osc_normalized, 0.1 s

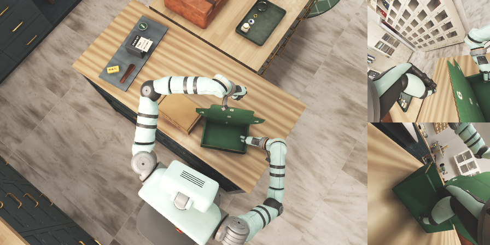R 485 -72 39, 18 35 -92, -39 88 26, 24, tips 13 22 104, 18 58 105, 4 58 105. L 539 70 327, 0 -1 -100, -82 58 -1, 0, tips 12 -33 104, 19 -40 105, 4 -41 104. Base. Camera 76 -33 1444, 20 20 -96, 60 -80 -4

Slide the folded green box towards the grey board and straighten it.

[0.000, 0.000, -0.020, 0.000, 0.000, 0.000, 0.60, 0.000, 0.000, 0.000, 0.000, 0.000, 0.000, 0.000, 0.000, 0.000, 0.000, 0.000, 0.000, 0.000, 0.000, 0.000, 0.99, 0.000, 0.000, 0.000, 0.000, 0.000, 0.000, 0.000, 0.000, 0.000, 0.000, 0.000, 0.000]
